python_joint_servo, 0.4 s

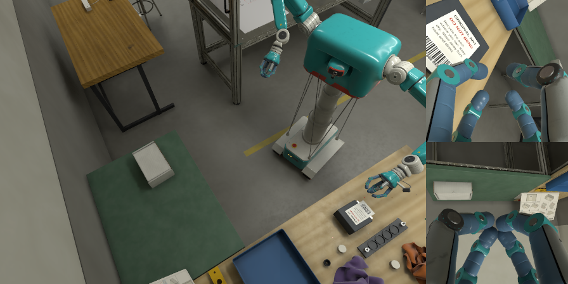R joints 154 67 -145 135 55 -35 64, 468 -222 344, 76 14 -64, 38 70 61, 9, tips 0 -13 121, 8 0 120, 0 10 120, -8 0 120. L joints 13 83 -27 90 -51 10 -35, 553 527 164, 89 -25 -38, 42 14 90, 30, tips 0 22 123, 21 0 123, 0 -21 123, -22 0 123. Torso joints 471. Base. Camera 1308 409 1396, -29 -43 -86, -73 68 -9
right.servo_j([2.688, 1.171, -2.532, 2.360, 0.954, -0.612, 1.116])
right.gripper.move(0.009)
right.move_thumb(0.000, -0.013, 0.121)
right.move_index(0.008, 0.000, 0.120)
right.move_middle(0.000, 0.010, 0.120)
right.move_ring(-0.008, 0.000, 0.120)
left.servo_j([0.224, 1.445, -0.468, 1.579, -0.882, 0.180, -0.608])
left.gripper.move(0.030)
left.move_thumb(0.000, 0.022, 0.123)
left.move_index(0.021, 0.000, 0.123)
left.move_middle(0.000, -0.021, 0.123)
left.move_ring(-0.022, 0.000, 0.123)
torso.move(0.471)
base.move(0.000, 0.000, 0.000)

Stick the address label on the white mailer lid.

right.servo_j([2.687, 1.173, -2.533, 2.361, 0.952, -0.613, 1.116])
right.gripper.move(0.005)
right.move_thumb(0.000, -0.014, 0.123)
right.move_index(0.014, 0.000, 0.123)
right.move_middle(0.000, 0.015, 0.123)
right.move_ring(-0.015, 0.000, 0.123)
left.servo_j([0.046, 1.270, -0.183, 1.435, -0.859, 0.379, -0.900])
left.move_thumb(0.000, 0.021, 0.123)
left.move_middle(0.000, -0.022, 0.123)
left.move_ring(-0.021, 0.000, 0.123)
